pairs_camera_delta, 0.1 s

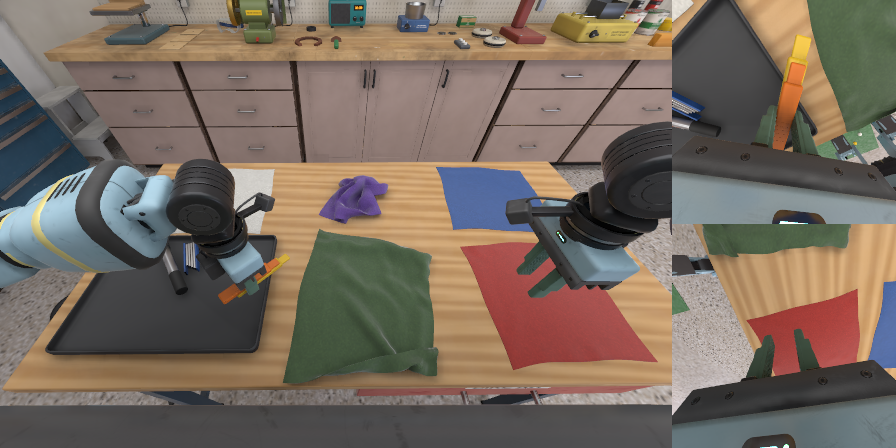R 307 86 403, 1 66 75, 1 -75 66, 29. L -161 105 471, 0 66 75, 69 54 -48, 21. Base. Head 0 49. Camera 1363, 0 -66 -75

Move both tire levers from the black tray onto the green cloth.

R: position x=+0 y=+0 z=+0 | L: position x=+25 y=+3 z=-1 rotation rx=+0.0 ry=+5.9 rz=+6.8 grip=-21 | base forward=+0 left=+0 turn_left=+0.0
